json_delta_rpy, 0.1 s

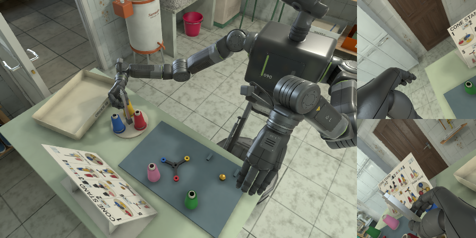R 480 -549 143, 32 93 -17, 95 -32 0, 11, tips 15 33 125, 24 59 126, 6 59 125, -10 43 56, -22 42 50. L 603 71 380, 0 0 -100, -100 0 0, 96, tips 15 12 123, 21 -106 124, 4 -106 125, -13 -107 122, -28 -104 102. Camera 938 78 941, -51 -36 -78, -56 83 -1

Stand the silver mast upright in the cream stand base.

{"right": {"position": {"x": -2.2, "y": -6.5, "z": 1.6}, "grip": 0.14, "thumb": {"thumb_x": -0.2, "thumb_y": -1.7, "thumb_z": 0.4}, "index": {"index_x": 0.1, "index_y": 1.2, "index_z": 0.1}}}
